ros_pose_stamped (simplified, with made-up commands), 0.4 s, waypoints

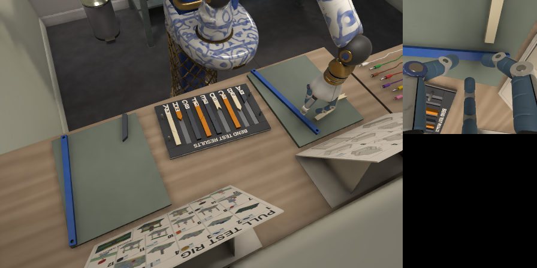R 554 118 78, -3 0 -100, 96 -29 -3, 38, tips 0 -26 146, 23 13 147, -23 13 147. Base. Camera 839 -447 751, -44 23 -87, 42 90 3
pose: {position: {x: 0.5537, y: 0.1181, z: 0.0783}, orientation: {x: -0.804, y: -0.595, z: 0.014, w: 0.010}}
gripper: {position: 0.0375}
thumb: {thumb_x: 0.0000, thumb_y: -0.0264, thumb_z: 0.1464}
index: {index_x: 0.0235, index_y: 0.0132, index_z: 0.1468}
middle: {middle_x: -0.0235, middle_y: 0.0132, middle_z: 0.1470}
base: {forward: 0.0000, left: 0.0000, turn_left: 0.000}

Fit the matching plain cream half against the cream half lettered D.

pose: {position: {x: 0.5796, y: 0.1969, z: 0.0590}, orientation: {x: -0.651, y: -0.759, z: 0.012, w: 0.009}}
gripper: {position: 0.0378}
thumb: {thumb_x: 0.0000, thumb_y: -0.0271, thumb_z: 0.1465}
index: {index_x: 0.0236, index_y: 0.0131, index_z: 0.1467}
middle: {middle_x: -0.0236, middle_y: 0.0131, middle_z: 0.1469}
base: {forward: 0.0000, left: 0.0002, turn_left: 0.000}
